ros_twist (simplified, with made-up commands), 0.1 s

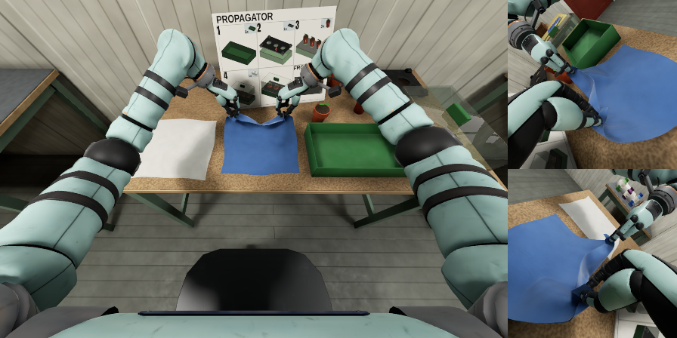R 589 -99 104, -3 0 -100, 1 100 0, 0, tips 13 36 103, 14 49 104, 5 38 53. L 587 77 105, -2 0 -100, 0 100 0, 0, tips 14 -45 103, 13 -56 105, 5 -39 53. Base. Head 0 50. Camera 168 0 495, 49 0 -87, 0 -100 0

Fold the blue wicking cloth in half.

right_twist: {linear: {x: -0.164, y: -0.038, z: -0.029}, angular: {x: 0.00, y: 0.00, z: 0.00}}
right_gripper: {position: 0.000}
right_thumb: {thumb_x: 0.000, thumb_y: 0.000, thumb_z: 0.000}
right_index: {index_x: 0.000, index_y: 0.000, index_z: 0.000}
right_middle: {middle_x: 0.000, middle_y: 0.000, middle_z: 0.000}
left_twist: {linear: {x: -0.169, y: -0.036, z: -0.034}, angular: {x: 0.00, y: 0.00, z: 0.00}}
left_gripper: {position: 0.000}
left_thumb: {thumb_x: 0.000, thumb_y: 0.000, thumb_z: 0.000}
left_index: {index_x: 0.000, index_y: 0.000, index_z: 0.000}
left_middle: {middle_x: 0.000, middle_y: 0.000, middle_z: 0.000}
cmd_vel: {linear: {x: 0.000, y: 0.000}, angular: {z: 0.00}}
head: {pan: 0.00, tilt: 0.00}
